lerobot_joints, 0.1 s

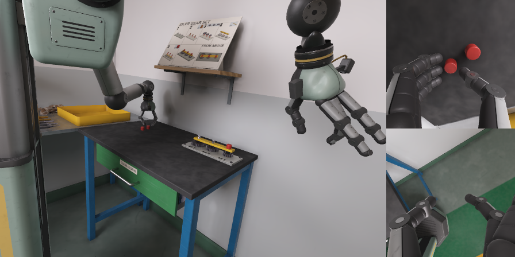R joints 118 87 -115 126 -73 -14 -138, 477 -425 1066, 42 -3 -91, -9 -100 -1, 50, tips 0 -35 145, 23 102 129, 0 33 147, -23 103 129. L joints 18 8 56 85 -36 -103 -36, 436 567 827, 6 -1 -100, -96 27 -6, 27, tips 0 23 144, 23 -22 146, 0 -22 146, -23 -23 146. Torso joints 816. Base. Camera 36 -644 1153, 51 82 -25, 86 -49 11
{"right_j1.pos": 118.5, "right_j2.pos": 87.2, "right_j3.pos": -115.0, "right_j4.pos": 126.4, "right_j5.pos": -73.3, "right_j6.pos": -14.1, "right_j7.pos": -137.6, "right_grip.pos": 39, "right_thumb_x.pos": 0.0, "right_thumb_y.pos": -34.6, "right_thumb_z.pos": 144.8, "right_index_x.pos": 23.0, "right_index_y.pos": 102.4, "right_index_z.pos": 129.3, "right_middle_x.pos": 0.0, "right_middle_y.pos": 32.6, "right_middle_z.pos": 146.8, "right_ring_x.pos": -23.0, "right_ring_y.pos": 102.8, "right_ring_z.pos": 128.8, "left_j1.pos": 18.4, "left_j2.pos": 8.1, "left_j3.pos": 55.6, "left_j4.pos": 84.6, "left_j5.pos": -35.9, "left_j6.pos": -102.7, "left_j7.pos": -36.1, "left_grip.pos": 22, "left_thumb_x.pos": 0.0, "left_thumb_y.pos": 23.1, "left_thumb_z.pos": 144.3, "left_index_x.pos": 23.0, "left_index_y.pos": -22.4, "left_index_z.pos": 146.1, "left_middle_x.pos": 0.0, "left_middle_y.pos": -22.0, "left_middle_z.pos": 146.2, "left_ring_x.pos": -23.0, "left_ring_y.pos": -22.6, "left_ring_z.pos": 146.1, "t1.pos": 815.6, "forward.pos": 0.0, "left.pos": 0.0, "turn_left.pos": 0.0}

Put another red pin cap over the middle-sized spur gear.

{"right_j1.pos": 118.5, "right_j2.pos": 87.1, "right_j3.pos": -115.0, "right_j4.pos": 126.4, "right_j5.pos": -73.3, "right_j6.pos": -14.1, "right_j7.pos": -137.5, "right_grip.pos": 39, "right_thumb_x.pos": 0.0, "right_thumb_y.pos": -34.3, "right_thumb_z.pos": 144.8, "right_index_x.pos": 23.0, "right_index_y.pos": 103.1, "right_index_z.pos": 129.4, "right_middle_x.pos": 0.0, "right_middle_y.pos": 32.5, "right_middle_z.pos": 146.7, "right_ring_x.pos": -23.0, "right_ring_y.pos": 102.7, "right_ring_z.pos": 128.7, "left_j1.pos": 17.9, "left_j2.pos": 8.2, "left_j3.pos": 55.7, "left_j4.pos": 84.0, "left_j5.pos": -35.9, "left_j6.pos": -101.5, "left_j7.pos": -36.1, "left_grip.pos": 25, "left_thumb_x.pos": 0.0, "left_thumb_y.pos": 24.7, "left_thumb_z.pos": 144.9, "left_index_x.pos": 23.0, "left_index_y.pos": -24.2, "left_index_z.pos": 147.0, "left_middle_x.pos": 0.0, "left_middle_y.pos": -24.0, "left_middle_z.pos": 146.7, "left_ring_x.pos": -23.0, "left_ring_y.pos": -23.5, "left_ring_z.pos": 147.2, "t1.pos": 815.6, "forward.pos": 0.0, "left.pos": -0.2, "turn_left.pos": 0.0}
